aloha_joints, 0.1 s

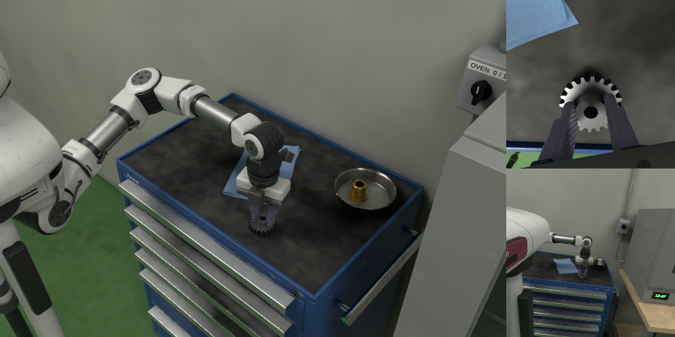R joints -12 107 83 104 71 93 71, 591 -325 38, 0 0 -100, 27 -96 0, 29. Torso joints 602. Camera -46 -884 903, 56 52 -65, 67 -74 -1
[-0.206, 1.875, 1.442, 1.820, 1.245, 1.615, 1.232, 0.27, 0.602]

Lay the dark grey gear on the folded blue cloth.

[-0.233, 1.907, 1.393, 1.772, 1.205, 1.667, 1.285, 0.00, 0.602]
